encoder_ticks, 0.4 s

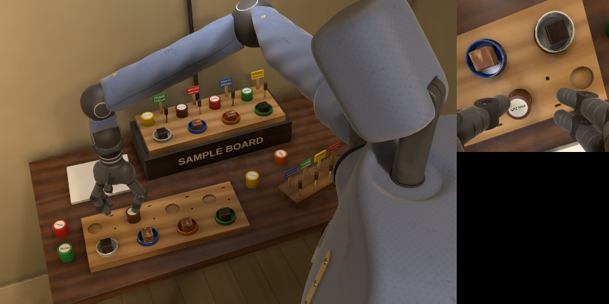R joints 82 55 -101 94 -72 -5 118, 751 -441 96, 1 1 -100, 99 17 1, 55, tips 0 -39 177, 15 38 178, -15 38 179. Torso joints 888. Base. Camera 110 559 1298, 23 -71 -66, -96 -27 -4
2984,2677,894,3114,1231,1986,3391,55,0,-39,177,15,38,178,-15,38,179,888,0,0,2048

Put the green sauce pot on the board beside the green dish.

2985,2564,911,3025,1205,1997,3574,56,0,-40,177,15,39,178,-15,38,179,883,0,0,2048
